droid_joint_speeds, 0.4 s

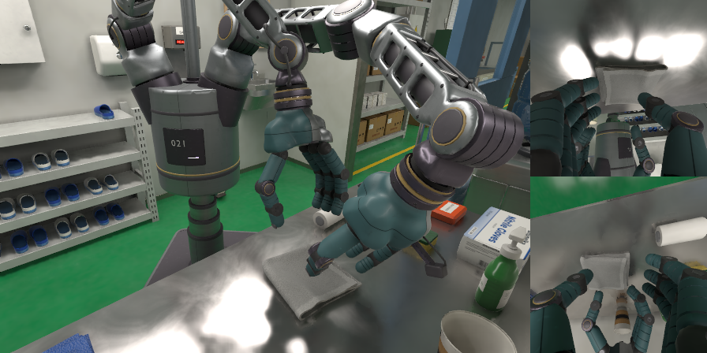R joints -44 68 6 86 -43 34 -43, 569 422 124, 20 14 -97, -56 83 0, 113, tips 0 -72 232, 37 69 235, 0 70 235, -37 69 235. L joints 44 72 44 45 -46 94 118, 688 490 81, -35 -35 -87, 62 -78 7, 84, tips 0 58 232, 37 -54 235, 0 -54 235, -37 -55 235. Torso joints 218. Camera 1198 377 493, -91 -7 -42, -8 100 1

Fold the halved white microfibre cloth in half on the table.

[0.00, 0.01, 0.00, 0.00, 0.00, 0.00, 0.00, 0.43, 0.000, 0.000, 0.000, 0.000, 0.000, 0.000, 0.000, 0.000, 0.000, 0.000, 0.000, 0.000, -0.05, -0.08, -0.03, 0.28, -0.14, -0.23, 0.48, 0.67, 0.000, -0.013, -0.001, 0.000, 0.011, -0.001, 0.000, 0.011, -0.001, 0.000, 0.011, -0.001, 0.004]
